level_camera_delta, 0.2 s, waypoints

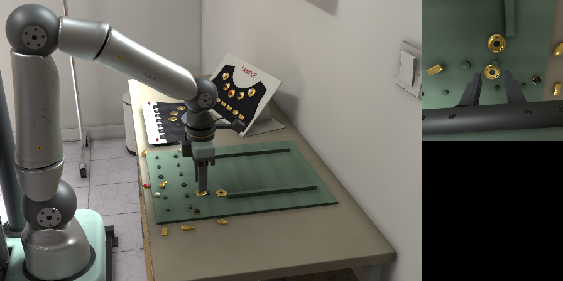R -23 629 1015, 0 100 0, 19 0 -98, 34. Camera 671, 0 45 89, 100 0 0

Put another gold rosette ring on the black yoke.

R499519500500500500500
